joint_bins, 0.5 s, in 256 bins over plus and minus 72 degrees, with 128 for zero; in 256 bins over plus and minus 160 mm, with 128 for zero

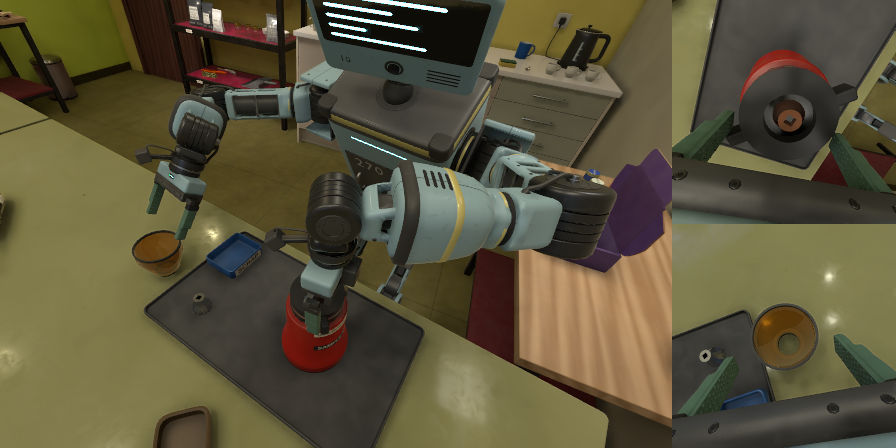R joints 113 55 -72 111 -121 83 58, 604 -282 134, 57 -3 -82, -6 -100 0, 110. L joints 143 27 -103 85 -68 89 -19, 554 137 172, -5 -2 -100, -96 -26 5, 110. Torso joints 338. Base. Camera 821 310 633, -62 -40 -67, -60 80 7

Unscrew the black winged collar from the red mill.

128 128 128 128 128 128 128 255 133 144 131 160 139 131 131 255 128 128 128 128
